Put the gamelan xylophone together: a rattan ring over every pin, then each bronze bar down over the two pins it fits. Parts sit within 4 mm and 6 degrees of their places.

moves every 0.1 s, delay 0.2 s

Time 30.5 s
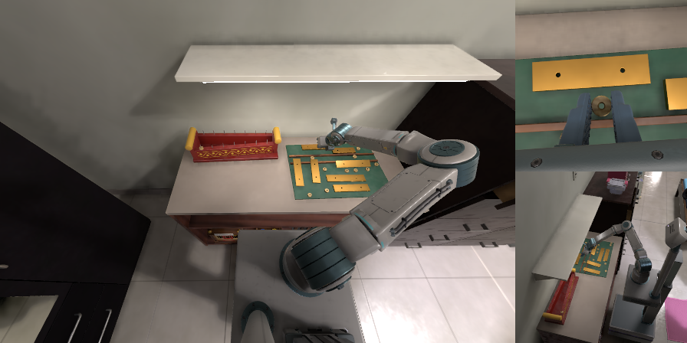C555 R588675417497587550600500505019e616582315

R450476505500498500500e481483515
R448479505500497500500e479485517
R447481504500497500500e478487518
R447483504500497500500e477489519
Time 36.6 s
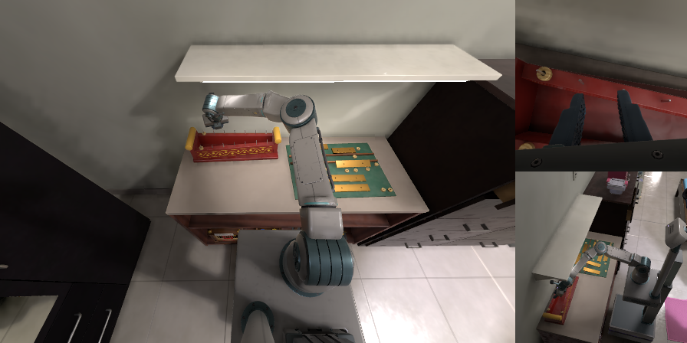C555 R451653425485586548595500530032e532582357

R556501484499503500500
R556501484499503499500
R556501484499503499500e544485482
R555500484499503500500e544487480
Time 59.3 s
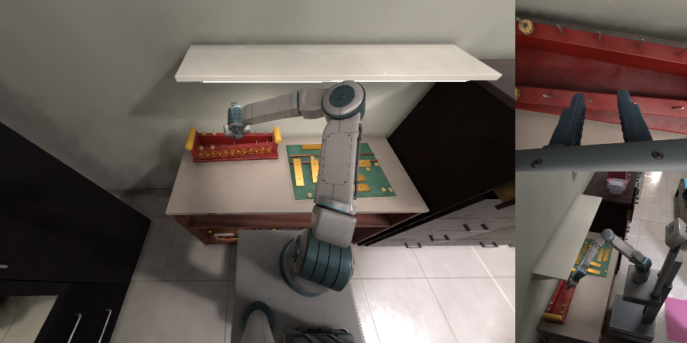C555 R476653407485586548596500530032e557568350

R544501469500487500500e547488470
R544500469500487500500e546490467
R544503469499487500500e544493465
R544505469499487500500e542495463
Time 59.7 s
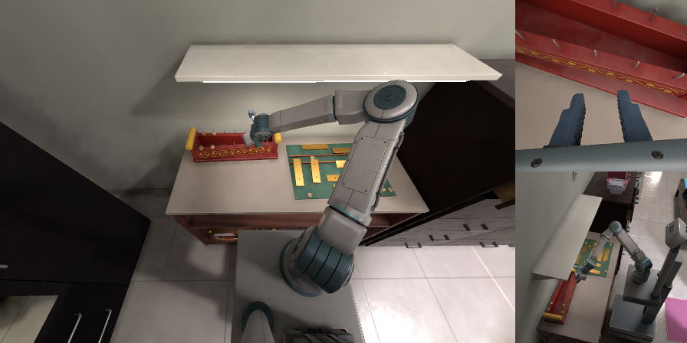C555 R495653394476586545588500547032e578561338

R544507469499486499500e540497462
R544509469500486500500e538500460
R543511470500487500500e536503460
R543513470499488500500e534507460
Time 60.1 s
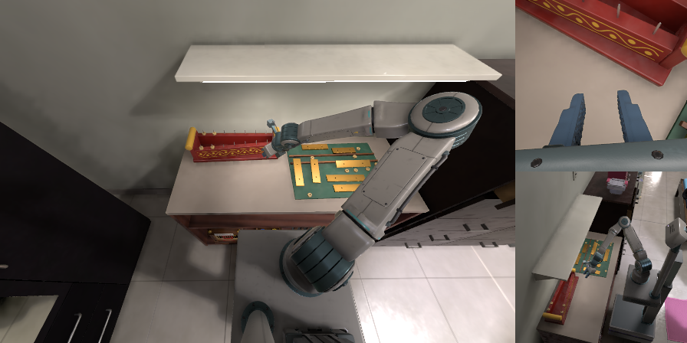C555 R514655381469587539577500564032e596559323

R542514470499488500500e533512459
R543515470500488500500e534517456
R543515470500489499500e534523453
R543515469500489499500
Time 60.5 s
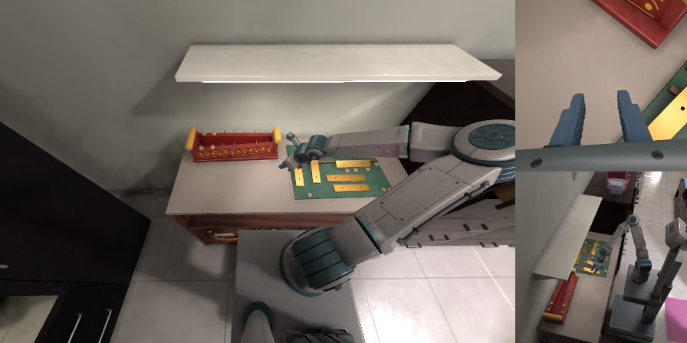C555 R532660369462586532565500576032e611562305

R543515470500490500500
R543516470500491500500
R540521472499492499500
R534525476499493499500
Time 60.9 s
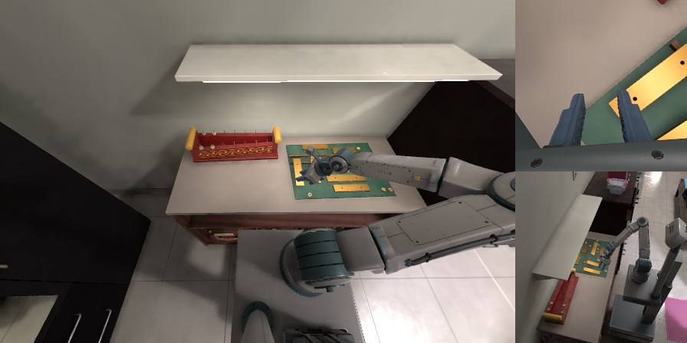C555 R551666356457586527553500585032e625573284

R522526485
R511523493
R503513498
R501504499
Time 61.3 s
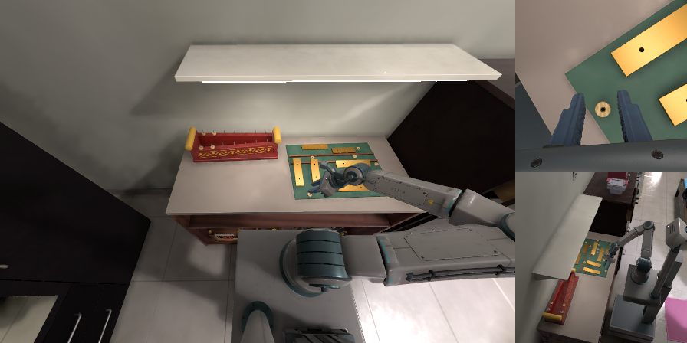C555 R563676348455587523546500589032e631584269

Re501503499
R500500500
hold
R500502501
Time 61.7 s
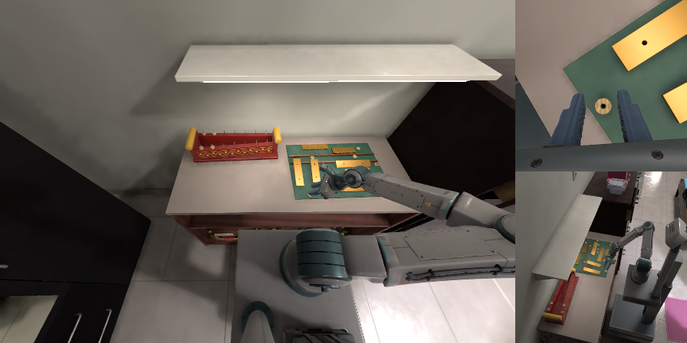C555 R563679347456587523546500589032e632586269

R500509500
R500516500
R500518500
R501517500
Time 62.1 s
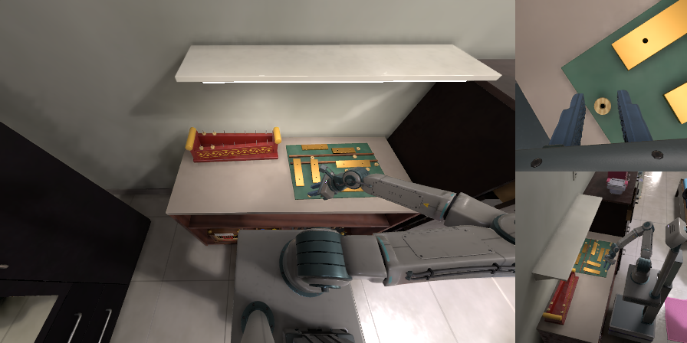C555 R563681347456587523546500589032e632588269

R501516500
R500514500
R499508500
hold
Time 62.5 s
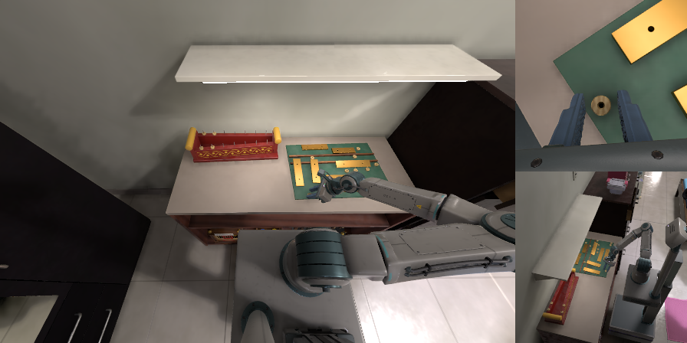C555 R563689347456587523546500589032e633592272

hold
R500501500500499500485
hold
hold
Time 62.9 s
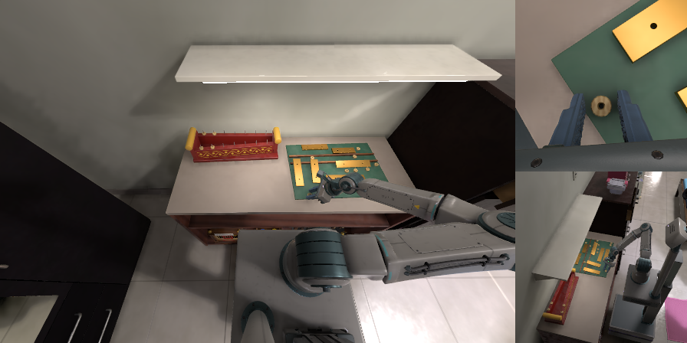C555 R563690347456587523546500589032e633593273

hold
hold
R500500501500501500497
hold
hold
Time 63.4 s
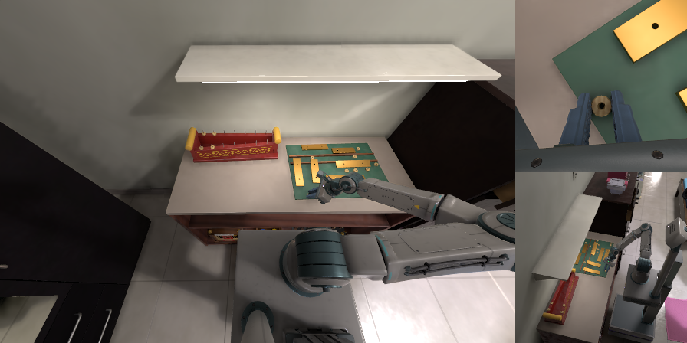C555 R563690347455587522545501589019e633593273

hold
R500488500
R499475501e497486492
R494461503500502500500e494477492
R485455507500504500500e491469500
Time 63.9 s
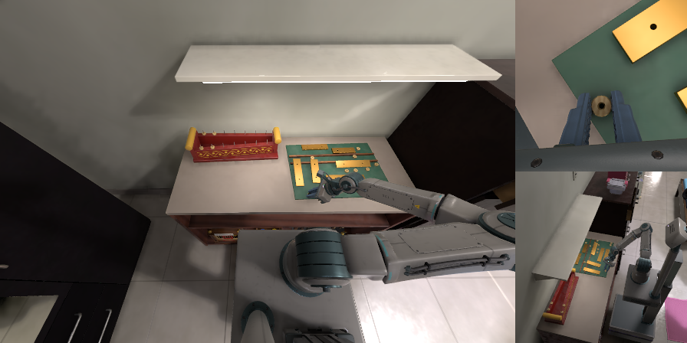C555 R563688347456587523546501589019e633592272

R472461515501507500500
R460473522500510500500
R453482526500512500500e475461555
R451486526500513501500e471467557
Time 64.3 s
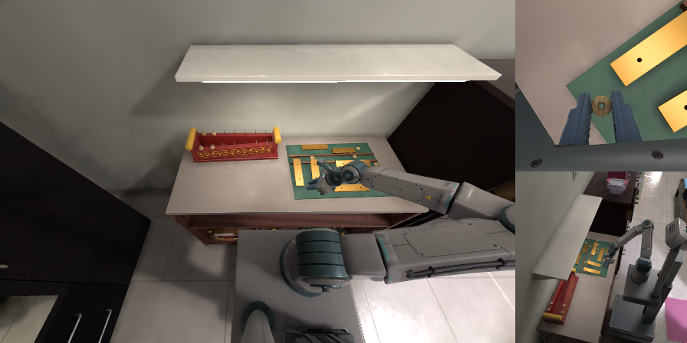C555 R557671351457587526551500586019e629579274

R451487525500514501500e473480554
R452487526500516501500e477495552
R452487526501517501500e479506551
R452487526501518501500e475508553
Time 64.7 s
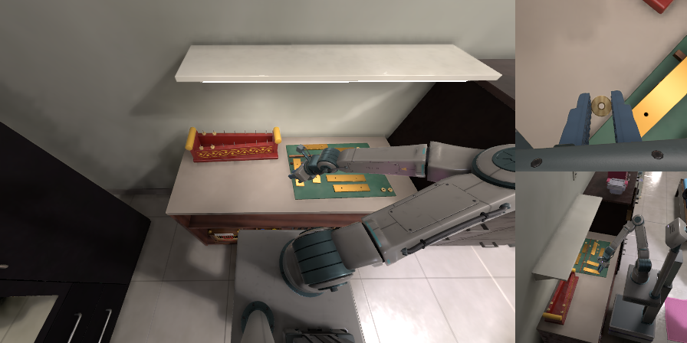C555 R537665361463587532566500575019e617565297

R452487526500518500500e468507554
R452487526500518500500e461504552
R452488526500518501500e455502548
R452489526501517501500e450500544
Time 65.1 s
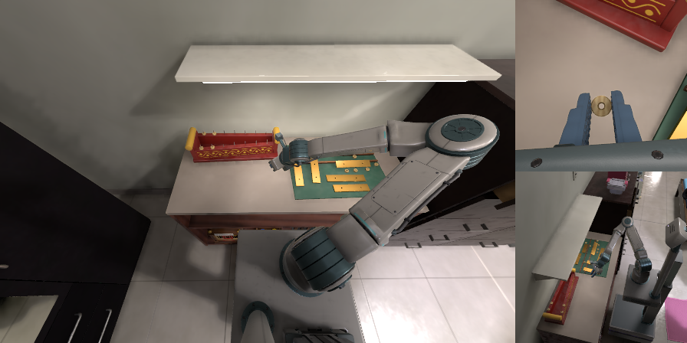C555 R517660372472587541583500556019e606568320

R452491526500516500500e447501541
R452492526500516500500e445503536
R452495526500515500500e444506532
R452497525501514500500e444508528
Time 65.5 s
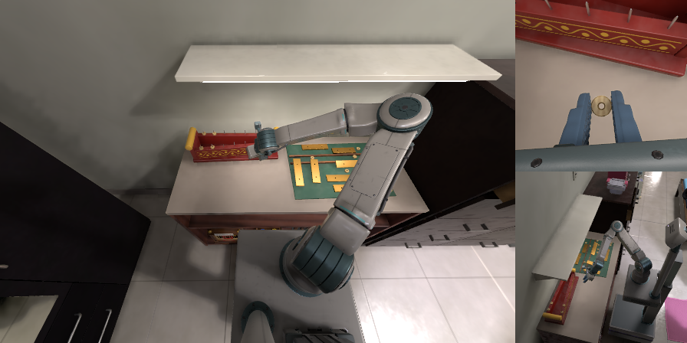C555 R496655383483587547594500534019e585568338

R451498525501513500500e443511525
R451500525500511500500e445513520
R452502525500508500500e448515516
R456506524501505500500e453518513
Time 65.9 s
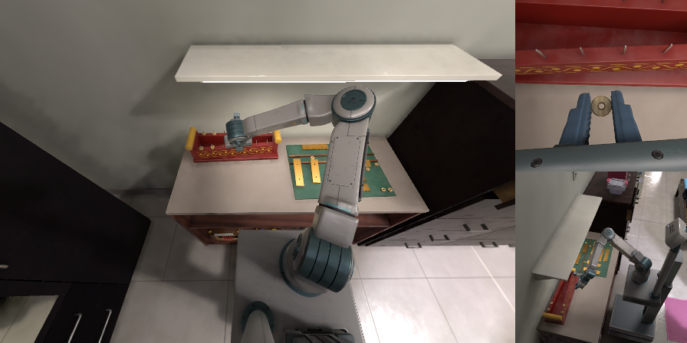C555 R475654394493587549599500514019e561571351

R468511518501503500500
R481514510
R492509504
R498503502
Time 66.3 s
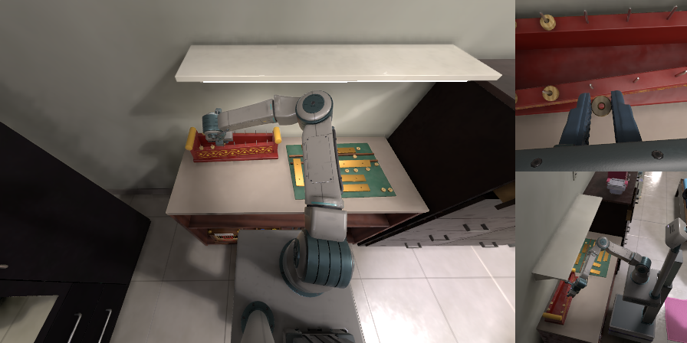C555 R457656403498587550600499505019e541578356

hold
hold
hold
hold
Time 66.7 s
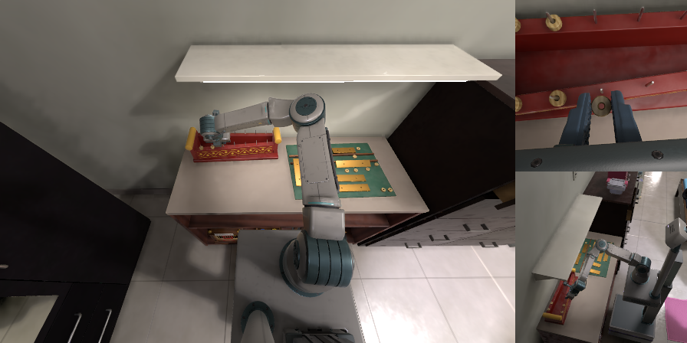C555 R455659404498587550600499504019e538580357

R500501506
R500503511
R500506511
R500508508
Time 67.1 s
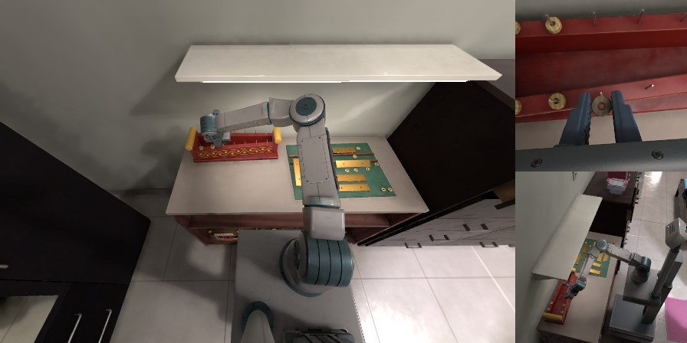C555 R455659406498587550600500505019e538581357

R500510504
R500512501
R500512500
R500512500
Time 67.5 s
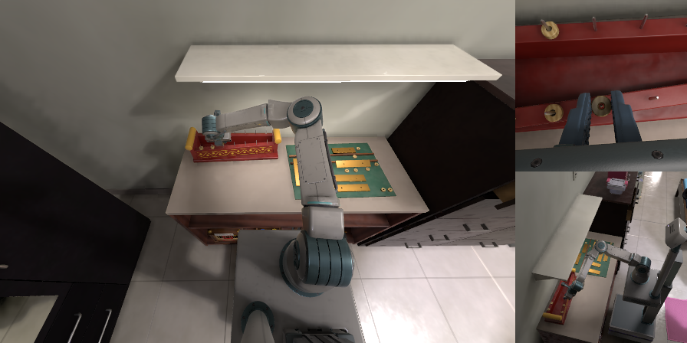C555 R455663408498587550600499505019e537583358

R500512500
R500511500
R500506500
hold
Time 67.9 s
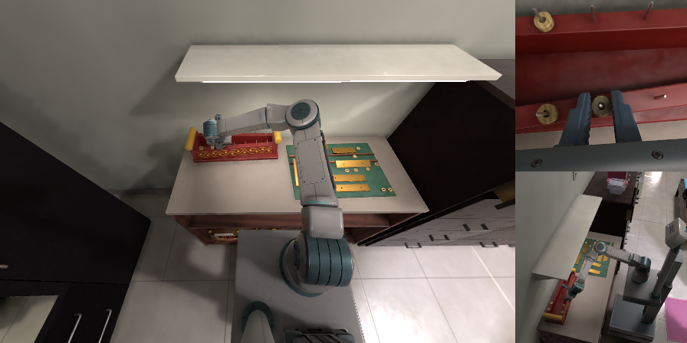C555 R455668408498587550600499505019e536586359

R500500499
hold
R500500500500500500512
hold
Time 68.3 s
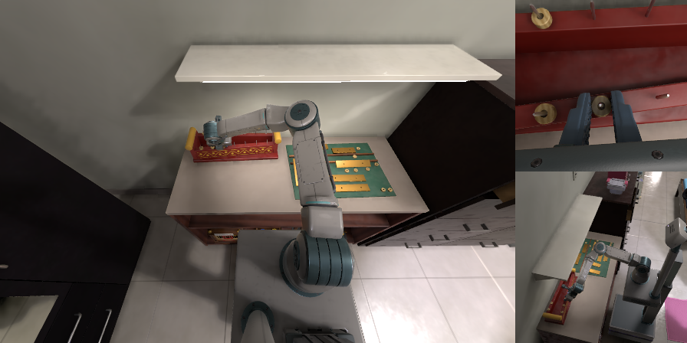C555 R455669408498587550600500505019e536587359

hold
hold
R500498500
R500488500e504497499
R502476500
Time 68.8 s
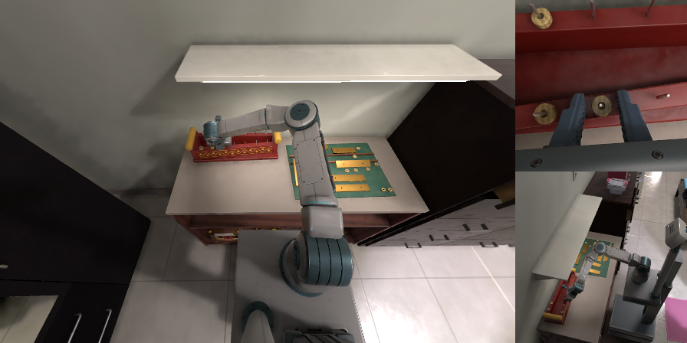C555 R455669408498587550600499505031e536587359

R512466498
R523462496
R538473494
R549487493e547484489
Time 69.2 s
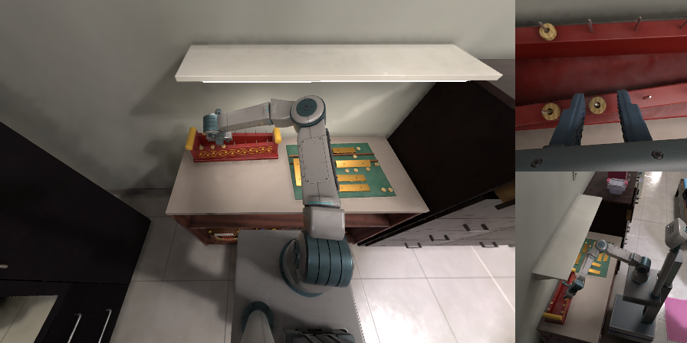C555 R458658408498587550600500505031e539582357

R554497492
R555499491
R555500491e548489481
R555500491e548492479
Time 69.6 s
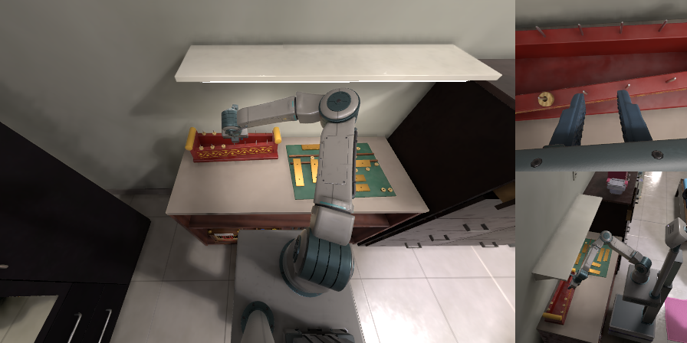C555 R478653405498587550600500505031e557574353

R555501492e546492476
R555501492e544492473
R555500491e543493470
R555500491e541494468
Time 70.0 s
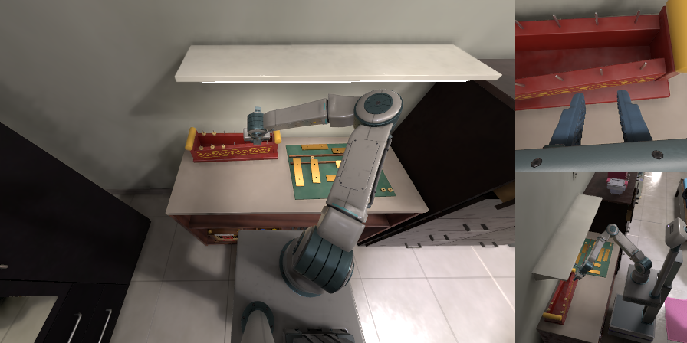C555 R502653401498586550600500505031e577570344

R555500491e539494466
R555501491e536495464
R555501491e535497462
R555502492e532498462
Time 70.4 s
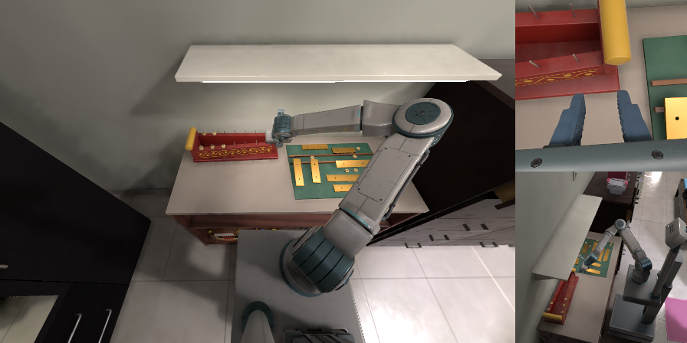C555 R525653398498586550600500505031e595567331

R554504492e529500462
R554507492e526502463
R554509491e524505463
R554510491e522506464
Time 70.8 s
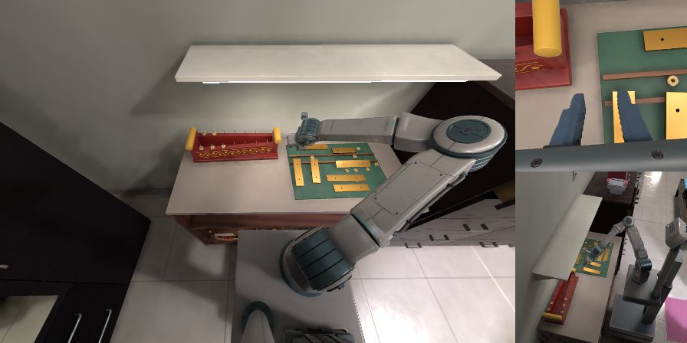C555 R548654395498586550600500505031e609566315

R554512491e520507466
R554513492e517508469
R554513492e515509470
R553513492e513510472
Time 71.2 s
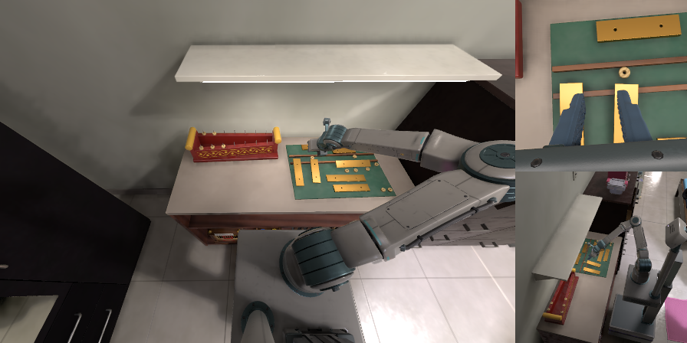C555 R571659391497587550600500505031e618569299

R553513491e512511473
R553514491e511513475
R553514492e511515477
R553515492e510517479
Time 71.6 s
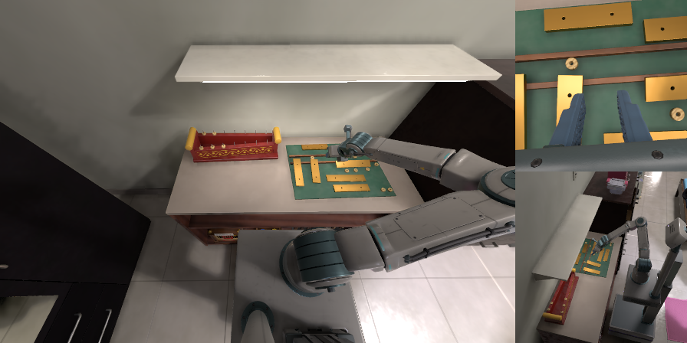C555 R594664388497587550600500505031e624573287

R549519492e510521483
R543523493e510524487
R529525495e508523494
R514522498
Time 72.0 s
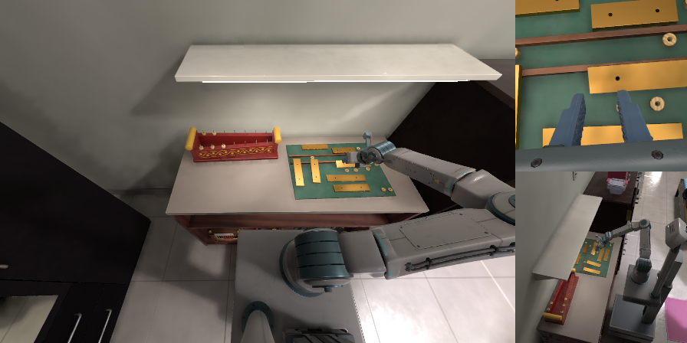C555 R615672385497586550600501505031e629580278

R504513499
R501504500
hold
hold
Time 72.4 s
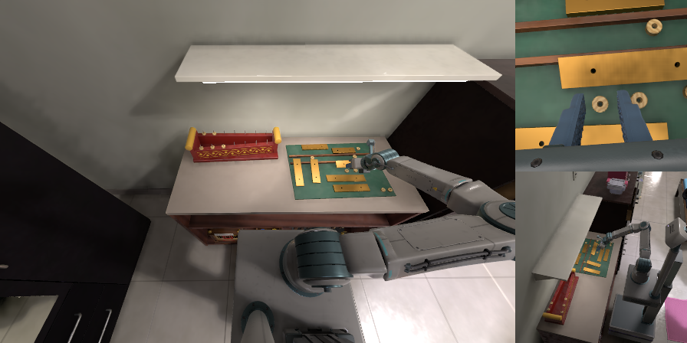C555 R621679384497586550600500505031e631588277

R498508501
R496515502
R497518503
R498515502500499500500
R499515500
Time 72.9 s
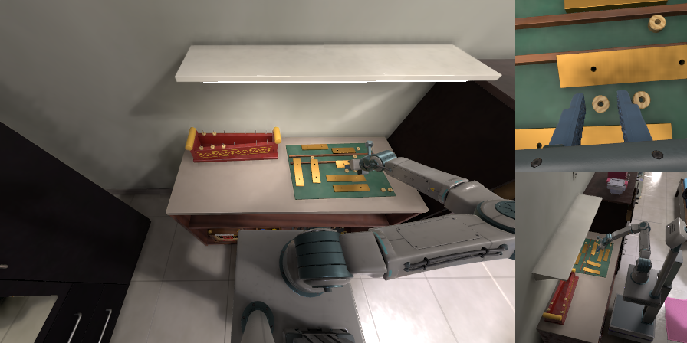C555 R621683384497587550600500505031e632589278

R500513500
R500508500
hold
hold
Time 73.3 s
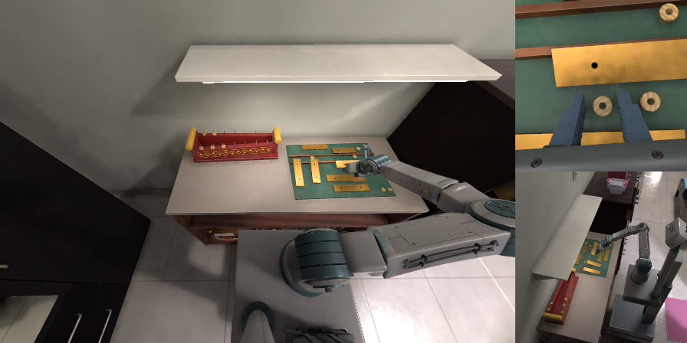C555 R620689385497587550600500505031e632593280

hold
R500500500500500500485
hold
hold
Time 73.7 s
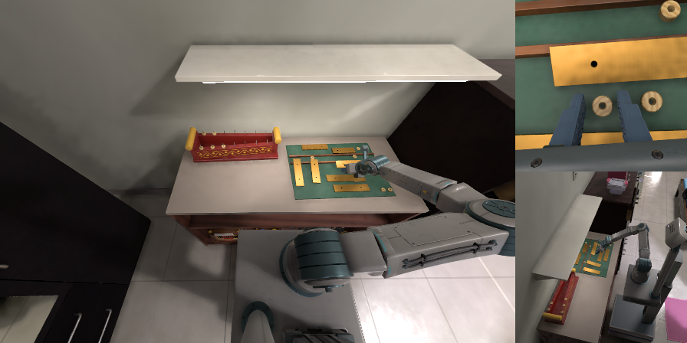C555 R620690385497587550600500505026e632594280

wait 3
R500487500e499494497
R499474501e497484495
R493460502e495476494
R485455504e492470497
